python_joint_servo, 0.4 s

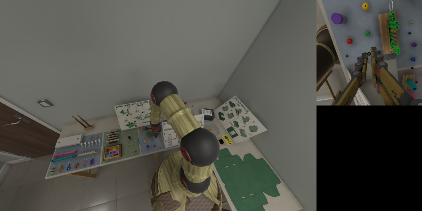R joints -8 18 56 98 -1 8 114, 428 55 112, 0 0 -100, 97 -26 0, 7. Torso joints 426. Base. Camera 47 168 1110, 58 -21 -79, -33 -94 0
arm.servo_j([-0.137, 0.307, 0.978, 1.706, -0.015, 0.144, 1.985])
arm.gripper.move(0.007)
torso.move(0.426)
base.move(0.000, 0.000, 0.000)

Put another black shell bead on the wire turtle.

arm.servo_j([-0.154, 0.349, 0.927, 1.637, -0.004, 0.232, 1.969])
arm.gripper.move(0.005)
